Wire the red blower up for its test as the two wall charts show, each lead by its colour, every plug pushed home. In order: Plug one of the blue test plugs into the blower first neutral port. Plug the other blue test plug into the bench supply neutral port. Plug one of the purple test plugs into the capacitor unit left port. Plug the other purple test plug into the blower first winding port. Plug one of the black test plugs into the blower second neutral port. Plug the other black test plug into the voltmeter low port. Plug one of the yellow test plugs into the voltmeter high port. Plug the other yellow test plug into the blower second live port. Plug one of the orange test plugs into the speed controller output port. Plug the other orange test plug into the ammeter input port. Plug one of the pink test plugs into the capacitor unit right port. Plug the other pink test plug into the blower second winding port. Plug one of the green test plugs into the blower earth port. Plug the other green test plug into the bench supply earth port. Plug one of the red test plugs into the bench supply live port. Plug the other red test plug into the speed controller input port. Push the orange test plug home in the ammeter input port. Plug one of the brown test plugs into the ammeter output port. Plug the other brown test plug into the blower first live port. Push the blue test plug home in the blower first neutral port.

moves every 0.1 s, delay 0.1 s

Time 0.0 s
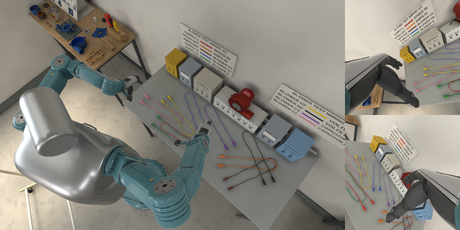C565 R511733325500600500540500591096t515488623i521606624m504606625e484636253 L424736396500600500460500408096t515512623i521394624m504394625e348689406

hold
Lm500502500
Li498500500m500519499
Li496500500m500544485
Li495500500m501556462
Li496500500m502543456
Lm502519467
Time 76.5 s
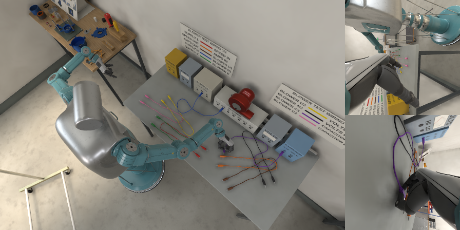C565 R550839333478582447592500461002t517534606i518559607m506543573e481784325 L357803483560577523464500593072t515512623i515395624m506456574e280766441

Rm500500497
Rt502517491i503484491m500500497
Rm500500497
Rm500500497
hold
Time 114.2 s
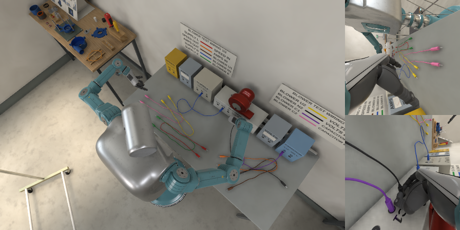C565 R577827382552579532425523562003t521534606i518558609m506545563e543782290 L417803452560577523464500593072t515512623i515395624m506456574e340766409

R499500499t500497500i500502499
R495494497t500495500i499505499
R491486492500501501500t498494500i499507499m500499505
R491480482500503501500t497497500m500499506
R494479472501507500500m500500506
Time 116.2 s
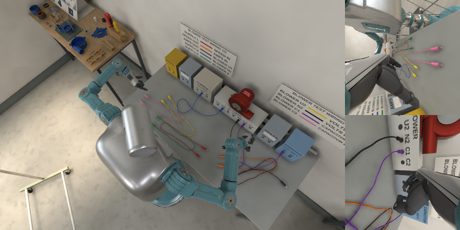C565 R590816332550578463555504583013t518527606i517567607m506543574e536790261 L417803452560577523464500593072t515512623i515395624m506456574e340766409

R511499469501528496500e499503504
R512499469501524496500
R511499472500519497500
R507500482500512499500
hold
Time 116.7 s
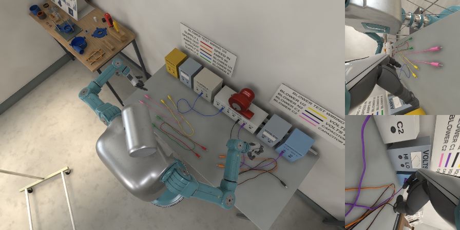C565 R595816318537577447582500557013t518527606i517567607m506543574e536791261 L417803452560577523464500593072t515512623i515395624m506456574e340766409

hold
hold
B500496500
B500486500
R501500499 B500473500
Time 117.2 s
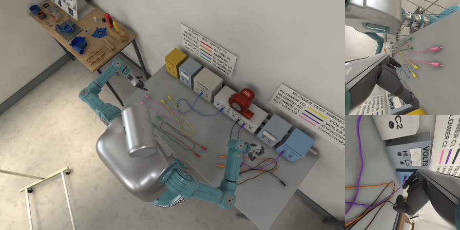C565 R596815316536576447583499556013t518527606i517567607m506543574e537791260 L418803451560576523464500593072t515512623i515395624m506456574e342766407

B499460499
B499449499
B499443499
B499441500
B499442500
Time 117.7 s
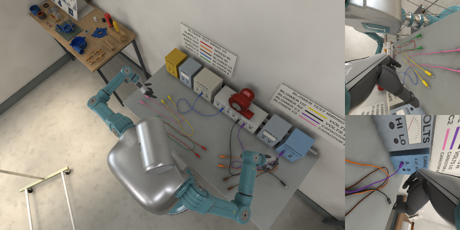C565 R616816296536577447583500556013t518527606i517567607m506543574e557791240 L439803431560577523464500593072t515512623i515395624m506456574e362766388

B499448499
B500457499
B500468500
B500481500
hold
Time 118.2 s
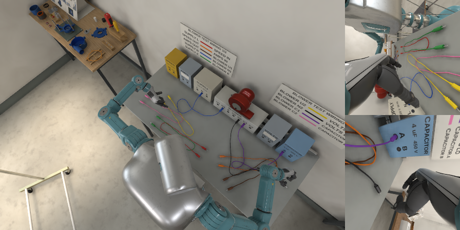C565 R632816281536577447583500556013t518527606i517567607m506543574e571791226 L454803416560577523464500593072t515512623i515395624m506456574e376766374

hold
hold
hold
hold
hold
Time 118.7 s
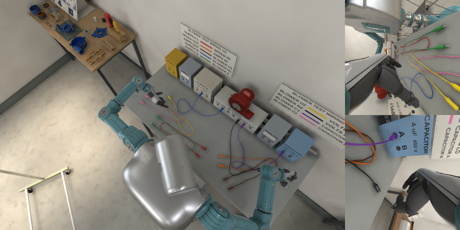C565 R632816280536577447583500555013t518527606i517567607m506543574e572791225 L454803416560577523464500593072t515512623i515395624m506456574e377766373

hold
hold
hold
R500511500
R500521500
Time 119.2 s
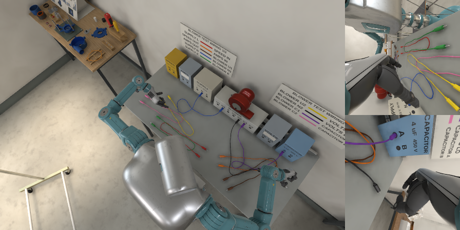C565 R632816280536577447583499555013t518527606i517567607m506543574e572791225 L454803416560577523464500593072t515512623i515395624m506456574e377766373

R501525499
R501522499
R501518500
R500514500
R500508500
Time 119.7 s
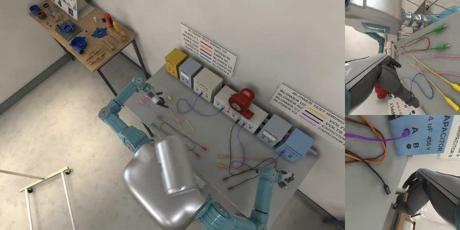C565 R632827280536577447583500555013t518527606i517567607m506543574e569794225 L454803416560577523464500593072t515512623i515395624m506456574e377766373

hold
hold
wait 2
R500509500500499501500
R501518501
R501522501500499500500
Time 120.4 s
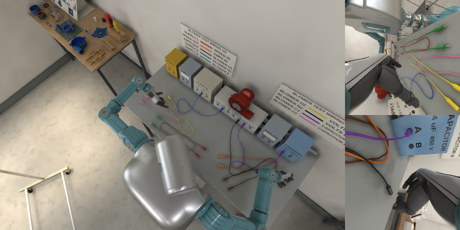C565 R632831280536577447583500556013t518527606i517567607m506543574e568795225 L454803416560577523464500593072t515512623i515395624m506456574e377766373

R501520500500499500500
R500517500
R499512500
R499507500
hold
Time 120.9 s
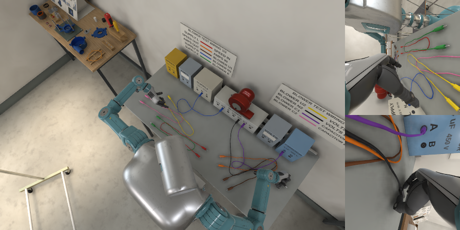C565 R632839281536577447582500557013t517528606i517567607m506543574e566797226 L454803416560577523464500593072t515512623i515395624m506456574e377766373

hold
Rt500502501i500498501
Rt501505501i501496501
hold
Ri501495500
Ri501495500
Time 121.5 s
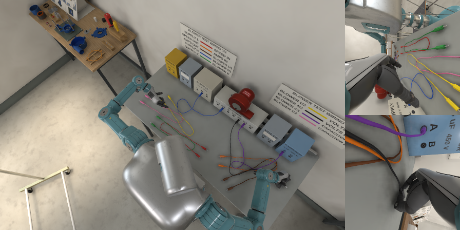C565 R633839281537577447582500557008t517531607i518565608m506543574e566797226 L454803416560576523464500593072t515512623i515395624m506456574e377766373

Ri500495500
Rt500501500i500495500
Rt500502500i500495500
R500503499t501503500i501495500
Rt501500500i500497500
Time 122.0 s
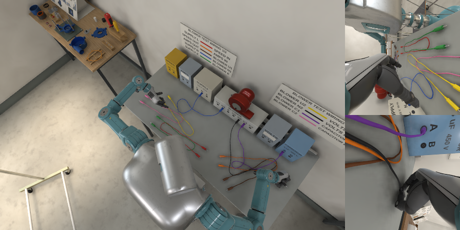C565 R633839281537577448582500557003t517533607i518560608m507543574e566797226 L454803416560576523464500593072t515512623i515395624m506456574e377766373

Rt501505497i501495497m500500499
Rt502511493i502489493m500500497
R499501499t502517490i503485490
R499492499t502516491i503485491m500500497
R499479500500499500500t502517491i503484491m500500497
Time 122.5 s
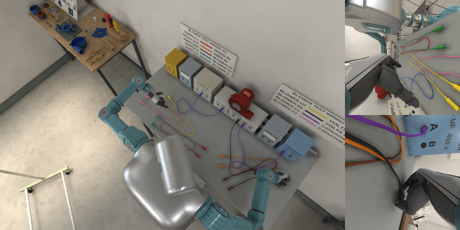C565 R633839281536577447582500557002t517534606i518559607m507544571e566797226 L454803416560577523464500593072t515512623i515395624m506456574e377766373

R498465502500492500500t502513494i502487493m500500497
R493459504500483500500t501508496i501491495m500500497
R484464509500477501500m500500497e508477470
R475474514501474501500t501510495i502490494m500500497e506478471
R470485517501473501500t501511494i501488493m500500497e502481474
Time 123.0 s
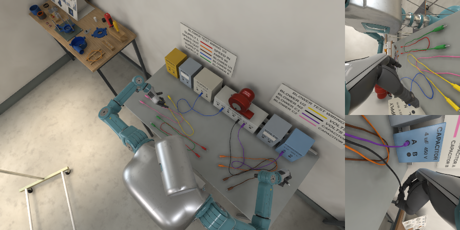C565 R628822284548577459565500576002t518534606i519558608m507544566e570787214 L454803416560576523464500593072t515512623i515395624m506456574e377766373

R469492518501473501500t501513493i501487492m500500497
R471495519501473502500t502515492i503485491m500501498
R473497520501472502500t502517490i503484489
R476498522501472501500m500501499
R479499524500473501500t503516491
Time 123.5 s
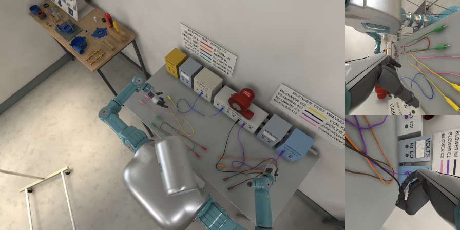C565 R614818293560578484526500597001t517535606i520558608m507544563e571780206 L454803416560577523464500593072t515512623i515395624m506456574e377766373

R484501527500472502500
R488502530500472502500
R490503531501472502500
R491503532501472502500
R492503534500473501500
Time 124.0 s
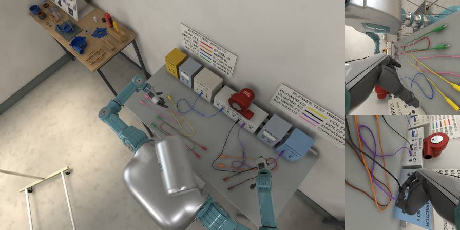C565 R605819310558580517471500596002t517535606i519558608m507545563e577774210 L454803416560577523464500593072t515512623i515395624m506456574e377766373

R494505536500473501500
R503510537500473501500
R514514536500474501500
R520515532500479501500
R521513527500485501500
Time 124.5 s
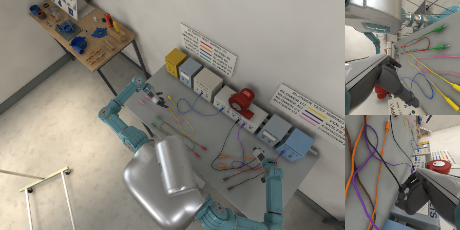C565 R605823327544581538434500575002t517535606i519558608m507545563e582777225 L454803416560577523464500593072t515512623i515395624m506456574e377766373

R518509521500492500500
R514504515
R509501507t502515492i502485490
Rt502510495i502489493
R500500500t501506497i500492495m500501499
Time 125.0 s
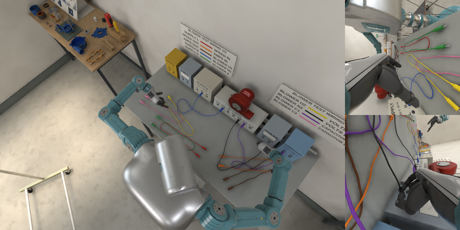C565 R612827338538581544424500565002t517535606i519558608m507545563e582780241 L454803416560577523464500593072t515512623i515395624m506456574e377766373

Ri499492495
R500501500
Rm500500501
hold
hold
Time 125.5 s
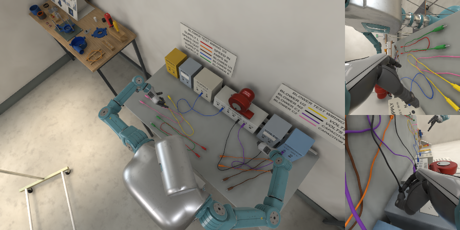C565 R613827338538581544424500565003t518534606i518558608m507546562e582780241 L454803416560577523464500593072t515512623i515395624m506456574e377766373

R501500501499500501500
R503499502497500503500
R505499504
R506500505
R507500506500499500500
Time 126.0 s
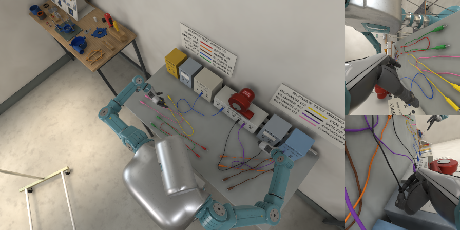C565 R614827339536583542424500565003t518534606i518558608m507546563e583779244 L454803416560577523464500593072t515512623i515395624m506456574e377766373

R506499505
Rt501508496
R503499502t500510495i502490494
Rt500512494i502489493
Rt500514493i503487492
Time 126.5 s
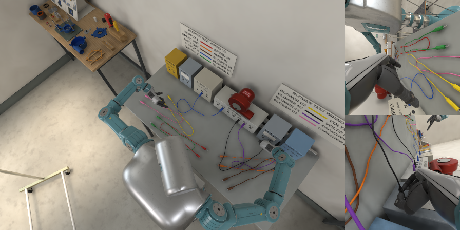C565 R615827340535583542423500564003t519534606i518558607m507546563e583779247 L454803416560576523464500593072t515512623i515395624m506456574e377766373

Rt500515492i503486491
Rt501517491i504485490
hold
hold
R505500503500497500500
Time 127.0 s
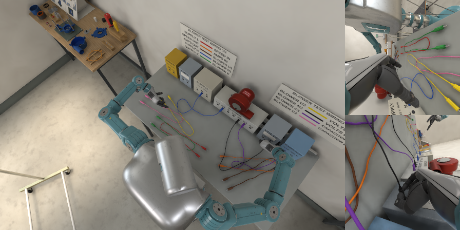C565 R616827341535583542424500564003t519534606i518558607m507546563e583779247 L454803416560577523464500593072t515512623i515395624m506456574e377766373

R509499506500495500500
R511499507
R512499508500499499500
R510499507
Rt497516491
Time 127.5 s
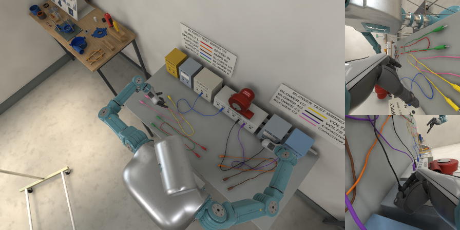C565 R617827343533584544420500560002t522535606i518558607m507546563e582778253 L454803416560576523464500593072t515512623i515395624m506456574e377766373

R507499503t498516490i503485491
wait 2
R503500501t498508496i501492496
R499500498t499500500i499500500
R499500498t499499500i499501500
R499500499500500501500t500498501i500501500
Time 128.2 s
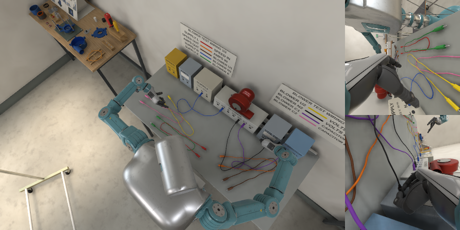C565 R617827343534583544420500561002t522535606i518559607m507546563e583778252 L454803416560577523464500593072t515512623i515395624m506456574e377766373

Rt501497501i500502499
R499499499t501497500i500503499
R497494496t498493501i499507500m500499504
R493487493t496495501m500499506
R485481491t495497500i499504501
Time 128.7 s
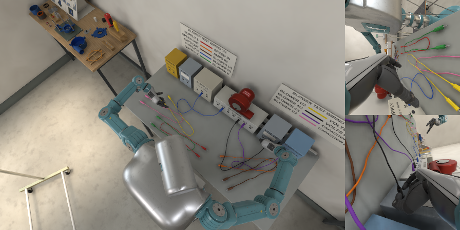C565 R616824341533584544420500561012t521528607i518565607m507545566e583778249 L454803416560577523464500593072t515512623i515395624m506456574e377766373

R475480491500499500500m500500506
R461486496501495499500m500499505
R450493501502491499500m500499505
R444498505503488499500
R442500506503487499500
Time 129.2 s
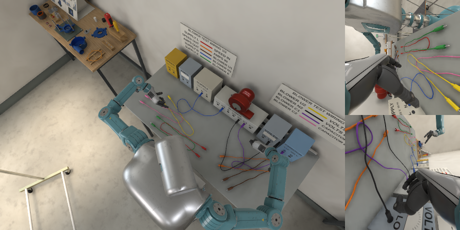C565 R598818339531582548416500554013t518527607i517567607m507544573e583778239 L454803416560576523464500593072t515512623i515395624m506456574e377766373

R442502506504486498500e496506496
R443503506504485498500
R447506506504486499500
R451510505503488500500
R460515503503491500500
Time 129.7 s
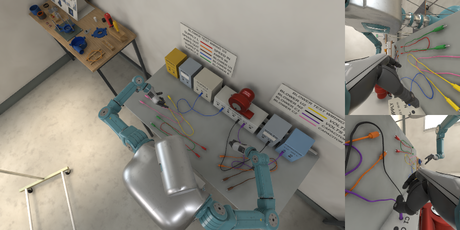C565 R568820341520578560405500532013t518527607i517567607m507543574e581782237 L454803416560577523464500593072t515512623i515395624m506456574e377766373

R470520501502494500500
R480519501
R486515500500499500500
R493508500
hold
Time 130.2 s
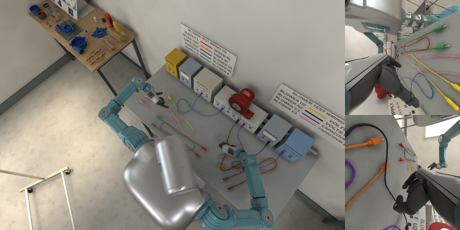C565 R555828342516577562403500524013t518527607i517567607m507543574e577788238 L454803416560577523464500593072t515512623i515395624m506456574e377766373

hold
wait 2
R500509500t500501499
R500518500500499500500t500505498i501496499m500500499
R500522500t500503500i500498500m500500501
R500520499t500503499i500497499m499500500
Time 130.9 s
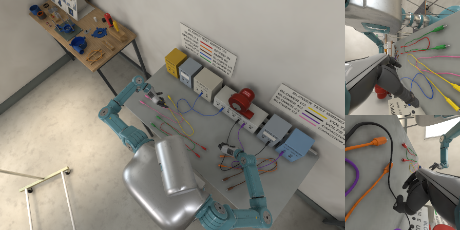C565 R555833342515576563403500524010t518529606i518565607m507543574e575790238 L454803416560577523464500593072t515512623i515395624m506456574e377766373

R500517499500500499500t501506498i501494498m500500498
R500512500t500499500i500499500m499500500
R500506500t500502499i500496499m500500499
R500502500t499497502i499502502m500500502
Ri500502502
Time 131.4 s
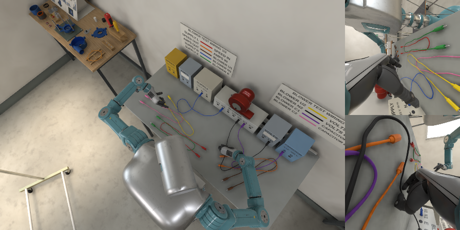C565 R555839342515576563403501523005t518532605i518561606m506543573e573792239 L454803416560577523464500593072t515512623i515395624m506456574e377766373

Ri499503502
Rt500498501
Rt500504500i500496501
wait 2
Rt501503500i501495500
Ri501495500
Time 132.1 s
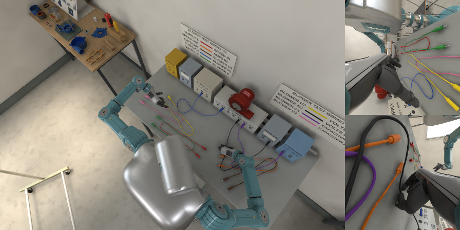C565 R555839342515576563403500523001t517535606i518559608m506543574e573792239 L454803416560576523464500593072t515512623i515395624m506456574e377766373

Rt500502500i500495500
Rt500502500i501495500
Rt500502500i501495500
Rt500503500
Rt500504500i500495499
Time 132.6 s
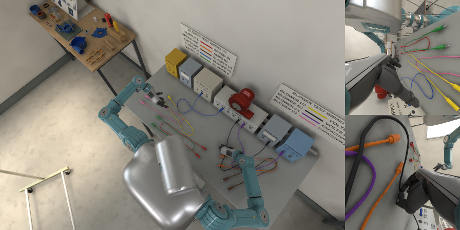C565 R555839342515576563403500523000t518538606i520553608m506543574e573792239 L454803416560576523464500593072t515512623i515395624m506456574e377766373

R500499502t500504500i500496499
R498493505t500504500i500496499
R494485512500501500500t501503498i501497498
R491478517500504500500t501508494i502492494m500500497
R486474524500508500500t502513491i503487491
